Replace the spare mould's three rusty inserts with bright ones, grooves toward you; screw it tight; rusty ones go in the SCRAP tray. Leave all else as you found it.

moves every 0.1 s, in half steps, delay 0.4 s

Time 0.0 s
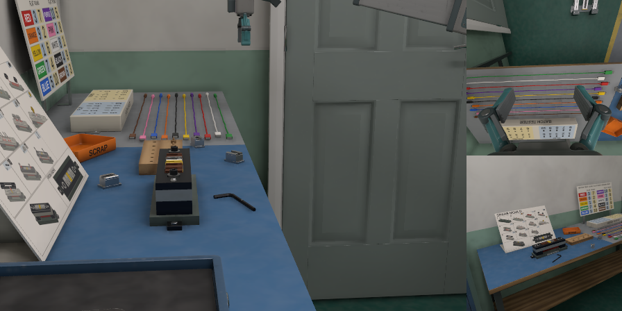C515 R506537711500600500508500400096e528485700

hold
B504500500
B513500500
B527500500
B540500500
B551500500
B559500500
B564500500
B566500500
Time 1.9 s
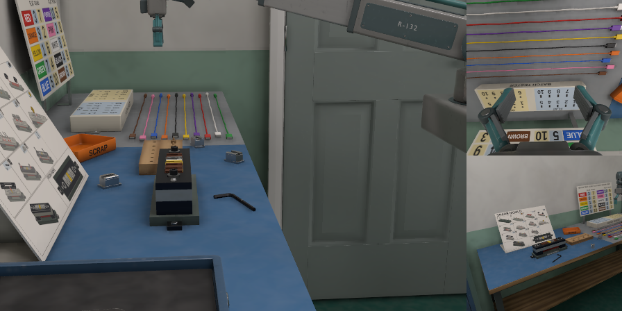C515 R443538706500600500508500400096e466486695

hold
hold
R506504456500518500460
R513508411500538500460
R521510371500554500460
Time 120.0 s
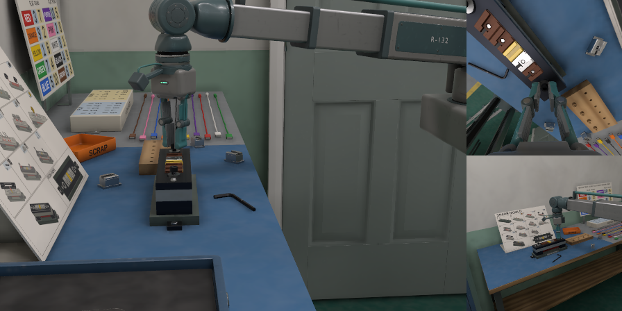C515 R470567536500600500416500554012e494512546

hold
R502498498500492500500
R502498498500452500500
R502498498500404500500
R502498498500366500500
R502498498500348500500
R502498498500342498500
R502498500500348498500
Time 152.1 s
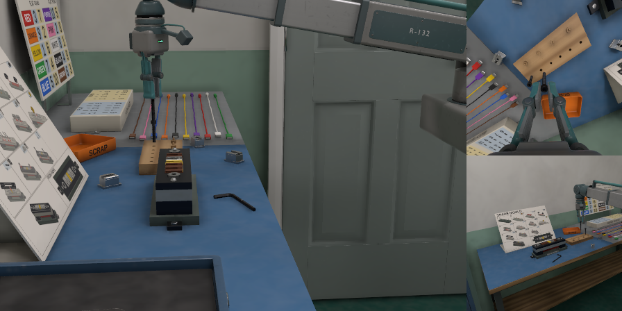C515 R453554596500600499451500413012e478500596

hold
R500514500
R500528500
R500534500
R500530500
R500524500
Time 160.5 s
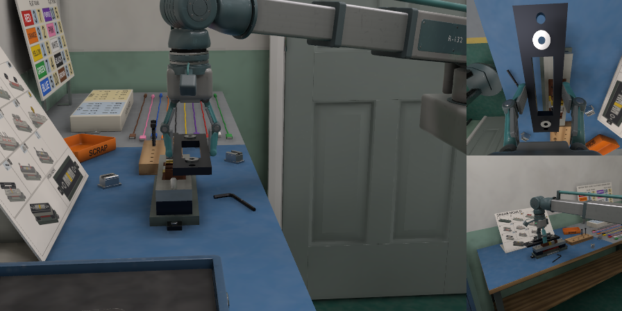C515 R482563498500600501400500492057e503509512

R551508415
R547514420
R542526430
R535538442
R526548457
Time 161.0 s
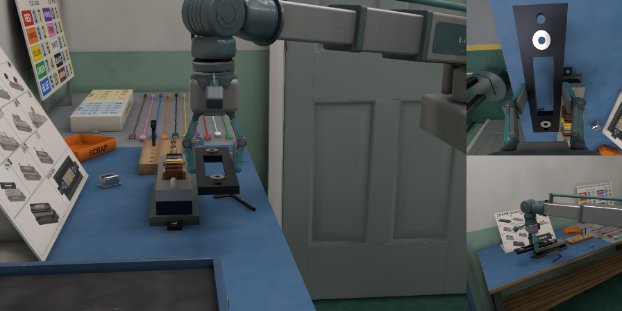C515 R492565482500600500400500492057e510510500

R518554471
R511554483
R507554490
R504552494
R502548498
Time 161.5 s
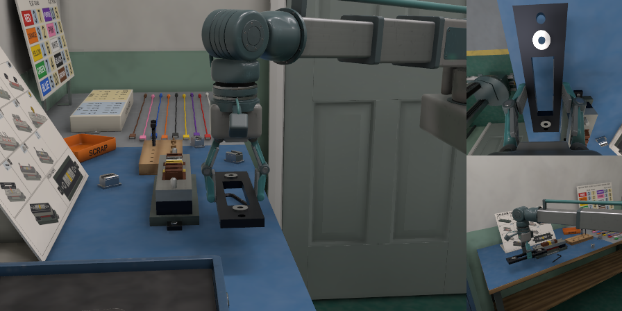C515 R499572470500600500400500492057e517516487

R502538500
R500524500
R500514500
R500508502
R502504502
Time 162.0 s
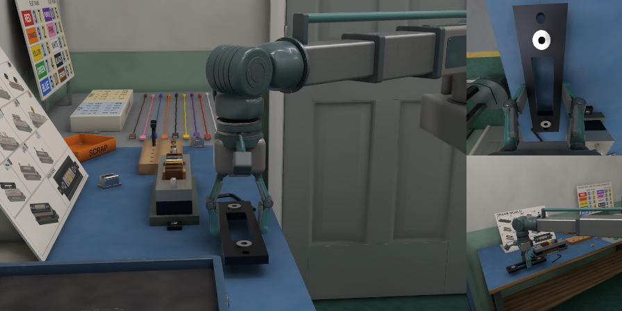C515 R500585468500600500400500492057e518528485

hold
hold
R500502500500500500518
hold
hold
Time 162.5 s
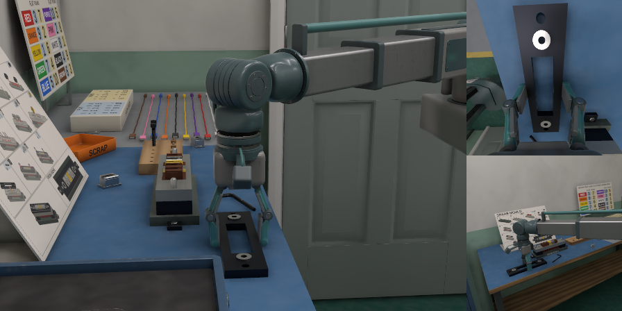C515 R500588468500600500400500492058e518531485

R500502500
R500496500
R500468502
R498438504500500500465
R491414514496500500500
R483406525494500500500
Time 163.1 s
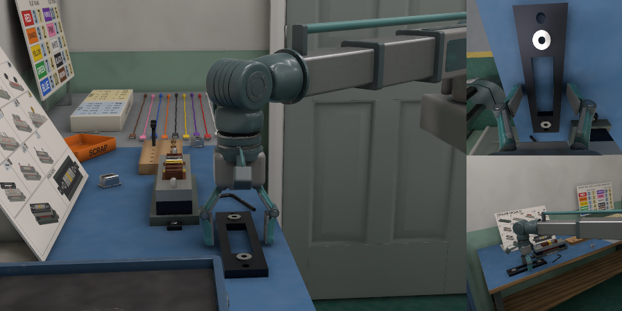C515 R500588468500600500400500492076e518531485

R465412548488500499500
R448424571482500499500
R433442592476500499500
R424458606472500498500
R420468612470500496500
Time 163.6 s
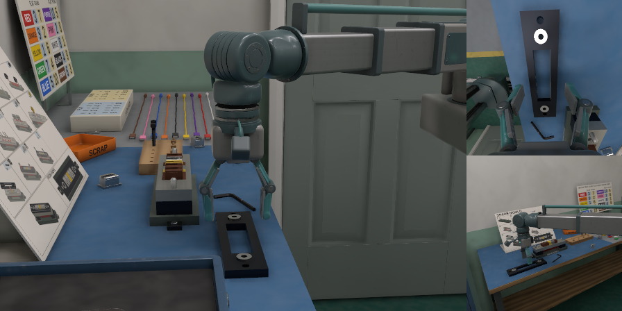C515 R498575470500600498400500492058e516518490

R419474616470500496500
R419478614470500498500
R424482606472500498500
R446490575480500499500
R470494542
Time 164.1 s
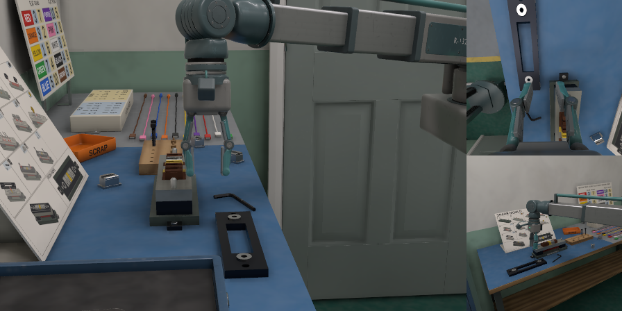C515 R486565487501599483400500492041e506511511

R489498515496500500500
hold
hold
R500500500
R500508500
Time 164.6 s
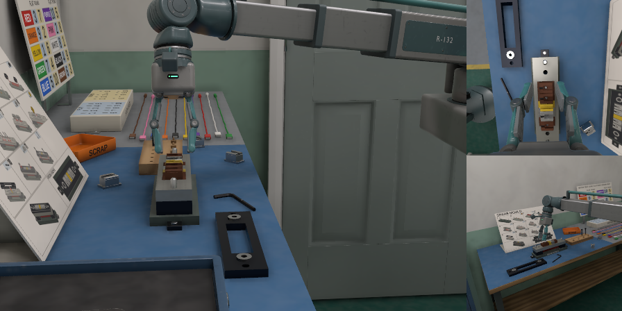C515 R473562506503594466400500492041e494511536

R500520500
R500534500
R500540500
R500540500
R500536500
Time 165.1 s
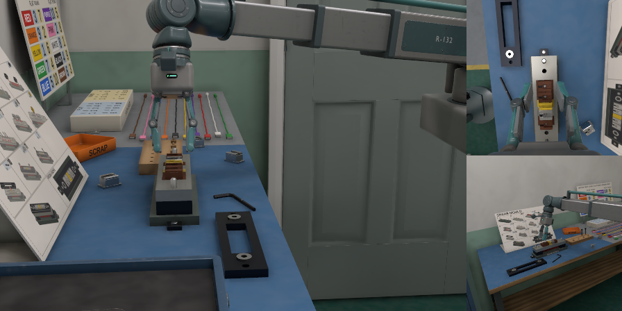C515 R473562506503594466400500492041e494512536

R500526500
hold
hold
hold
R500500500500500500460
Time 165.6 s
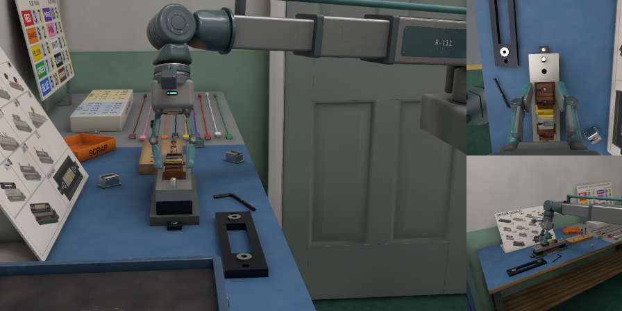C515 R473570506503594466400500492041e494518536

hold
hold
hold
hold
hold
hold
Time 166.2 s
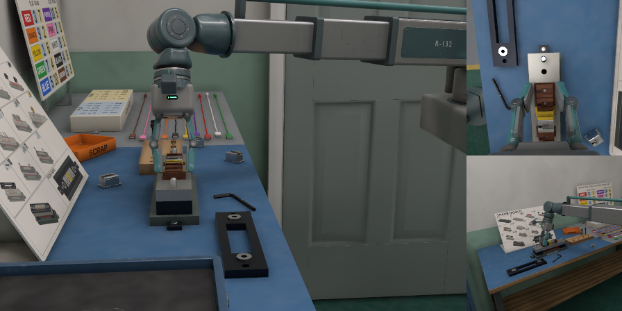C515 R473570506503594466400500492033e494519536

hold
R500482500
R500462500
R500440500
R498432504
R483438523500504500500
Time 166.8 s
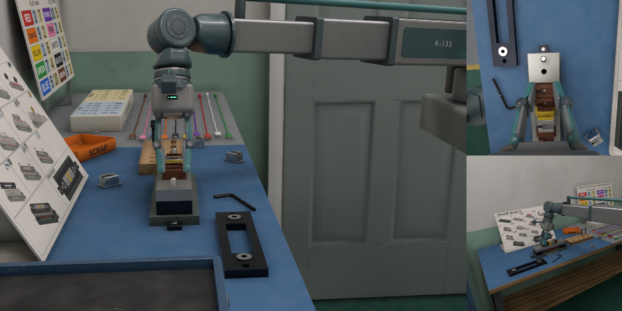C515 R473570506503594466400500492029e494519536

R461452548500508500500
R440474575500514500500
R425498594500516500500
R416514605500518500500
R414520609500520500500
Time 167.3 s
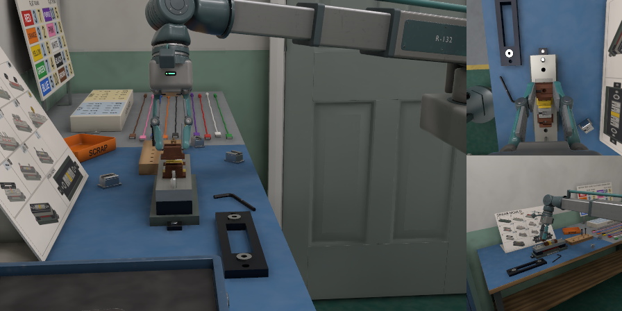C515 R472560507502594466400500493029e493510536

R412520611500520500500
R412520611500520500500
R412520611500520500500
R412520613500520502500
R412520611502520502500
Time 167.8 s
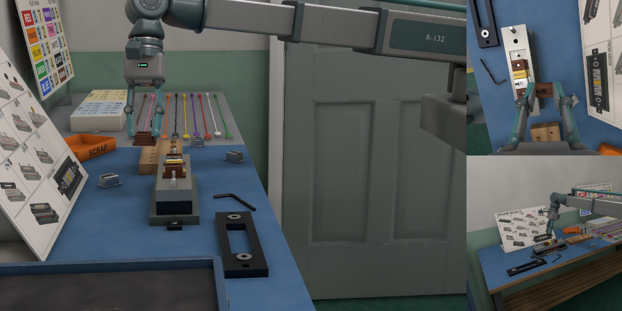C515 R455560529498594466400500506029e479509556

R412522611502520500500
R414522611502520500500
R414522611500520500500
R414520611500518500500
R412520611500518500500
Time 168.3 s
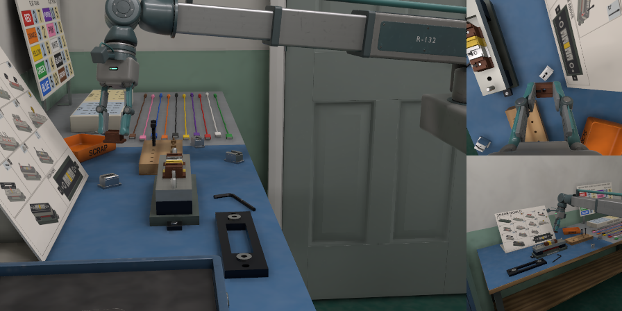C515 R437564551493594466402500520029e465513575

R412520611500520500500
R412522613500520500500
R412522611500520502500
R416520605502518502500
R440514577502514500500
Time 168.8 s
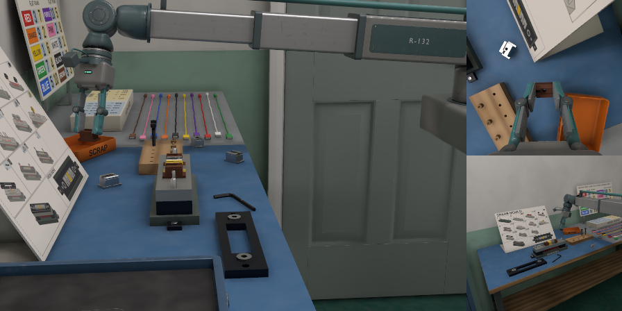C515 R419569574489594467405500532029e450517594

R468506542
hold
hold
hold
R500516500
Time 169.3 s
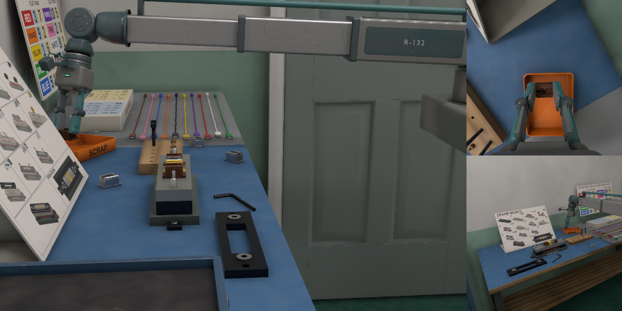C515 R405572592486594469410500543029e438520609

R500532500
R500546500
R498550500
R500542500
R500532500
R500518500
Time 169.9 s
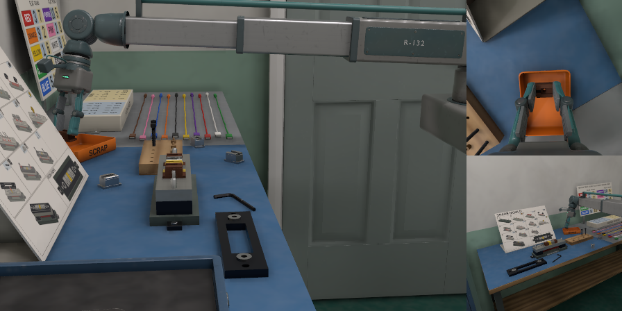C515 R405574593485594469410500543029e438522609

R500510500
hold
hold
hold
R500500500500500500512
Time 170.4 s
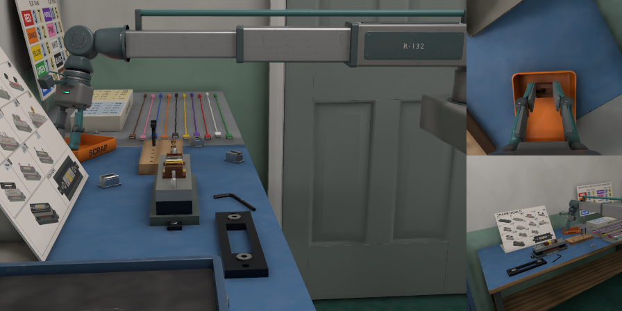C515 R405582593485594469410500543029e438529610

hold
hold
hold
R500496500
R500470500
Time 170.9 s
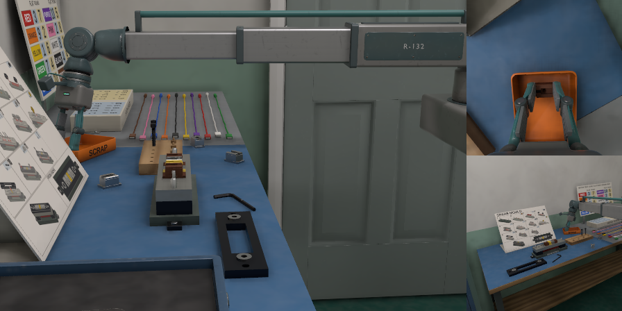C515 R404583593485594469410500543033e438529609

R502440498500498500508
R513420489502492500500
R528420472504482498500
R555448445510466497500
R577480420514452497500
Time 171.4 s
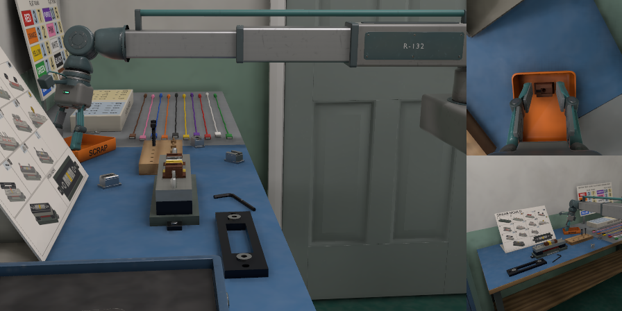C515 R404581593485594469410500543042e438528609

R592504401518440497500
R596516391520434497500
R592518387522430497500
R587520383524426499500
R577520376524424503500
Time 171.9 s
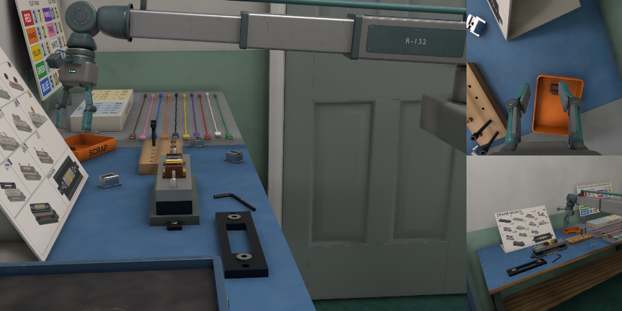C515 R415570581494596473402499521050e444517597

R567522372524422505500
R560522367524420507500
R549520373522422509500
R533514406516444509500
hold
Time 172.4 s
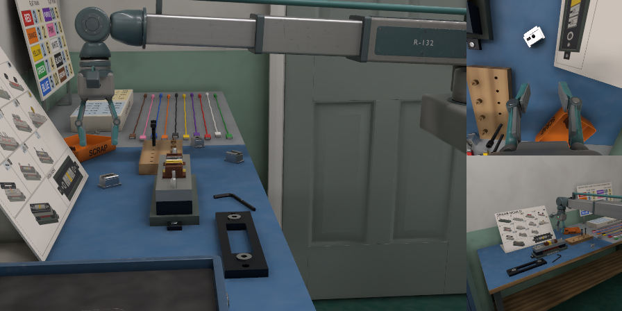C515 R432574557502599489405499470050e455518568

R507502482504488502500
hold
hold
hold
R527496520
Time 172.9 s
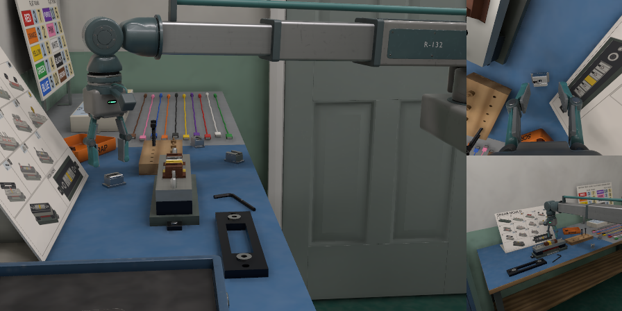C515 R438576540500600500421500438050e462521548

R554492535498498500500
R573496548498496500500
R571502548
R550506533500496500500
hold
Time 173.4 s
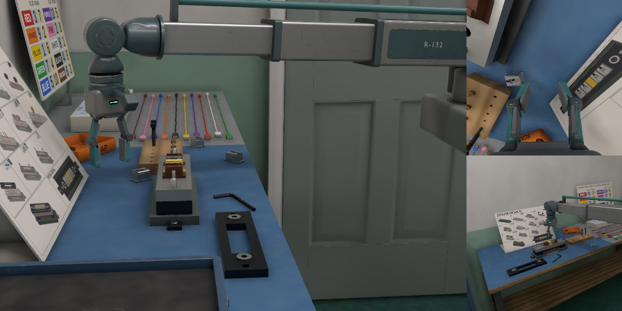C515 R440576541500600501422500438050e463521548

hold
hold
hold
R506472504500502500490
R514454509
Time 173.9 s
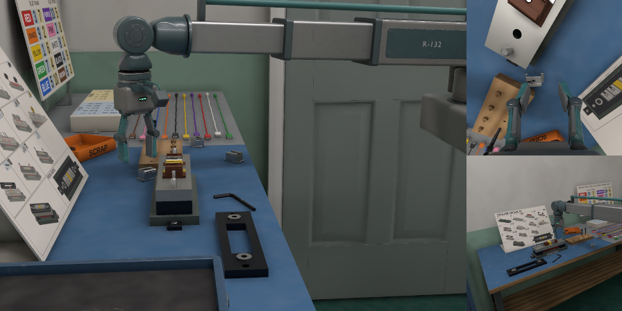C515 R451576548500600500423499436050e475521556

R523476515500504500500
R527520518
R521538513
R512530509
hold
hold
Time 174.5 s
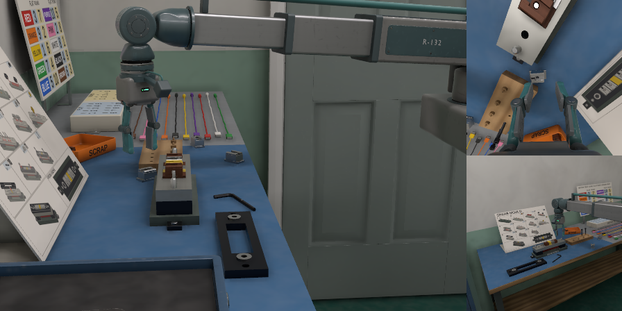C515 R453572549500600500423499436040e477516557

hold
hold
R500514500
R500530500500498500500
R500542500
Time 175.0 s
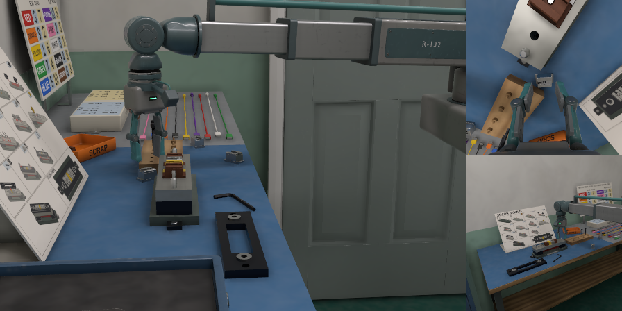C515 R456577551500600500422500437040e480521558

R500542498
R500536500500498500500
R500528500
hold
R500508500
hold
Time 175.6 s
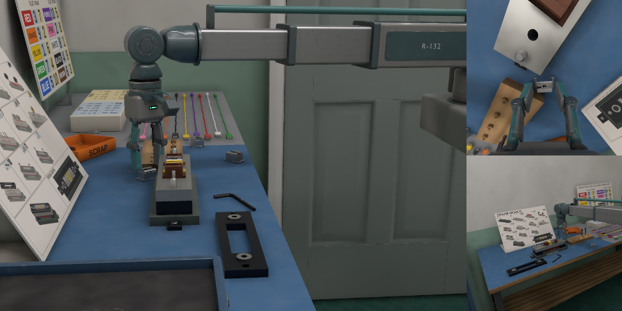C515 R456582551500600500423500437040e480525558

R500502500500500500460
hold
hold
hold
hold
